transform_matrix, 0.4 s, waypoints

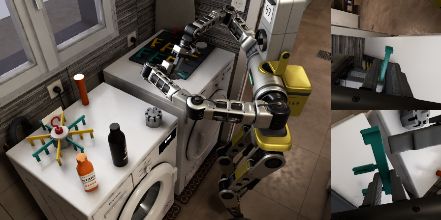R 453 -178 1085, 35 35 -87, 61 61 50, 16. L 435 -120 1095, -61 -61 -50, 35 35 -87, 24. Base. Camera 401 1005 1915, 6 -72 -69, -100 -9 0
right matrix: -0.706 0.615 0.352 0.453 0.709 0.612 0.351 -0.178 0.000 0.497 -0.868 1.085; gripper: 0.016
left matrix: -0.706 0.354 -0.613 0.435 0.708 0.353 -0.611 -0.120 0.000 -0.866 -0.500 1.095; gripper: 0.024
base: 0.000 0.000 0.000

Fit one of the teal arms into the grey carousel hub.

right matrix: -0.703 0.617 0.353 0.453 0.711 0.610 0.350 -0.178 0.001 0.497 -0.868 1.085; gripper: 0.000
left matrix: -0.707 0.347 -0.616 0.421 0.707 0.347 -0.616 -0.134 0.000 -0.871 -0.491 1.081
